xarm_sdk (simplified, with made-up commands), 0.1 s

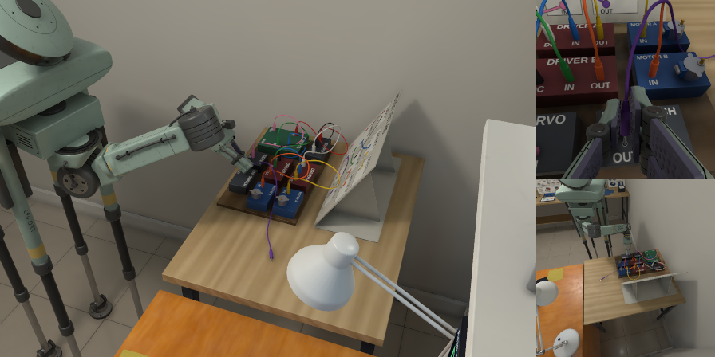R 464 415 81, 78 8 -62, 11 -99 2, 9. Base. Camera 1243 -664 1059, -43 66 -61, 84 54 0
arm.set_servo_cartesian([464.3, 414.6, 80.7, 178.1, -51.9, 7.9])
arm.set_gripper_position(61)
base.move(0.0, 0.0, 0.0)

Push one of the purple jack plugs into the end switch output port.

arm.set_servo_cartesian([460.0, 414.9, 82.4, 178.2, -51.8, 7.9])
arm.set_gripper_position(0)
base.move(-0.1, 0.0, 0.0)
